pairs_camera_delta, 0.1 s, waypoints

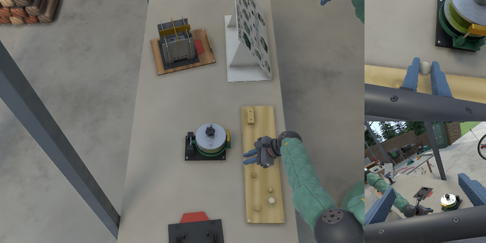R 429 -428 1336, -73 64 -24, -64 -52 56, 110. L 255 148 1565, -63 35 70, 12 -84 53, 20. Camera 1484, -10 -54 -83

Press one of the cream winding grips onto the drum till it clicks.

R: position x=-1 y=+0 z=+0 rotation rx=+0.0 ry=+0.0 rz=+0.0 | L: position x=-33 y=-23 z=-15 rotation rx=-0.1 ry=-0.3 rz=-0.4 grip=-10
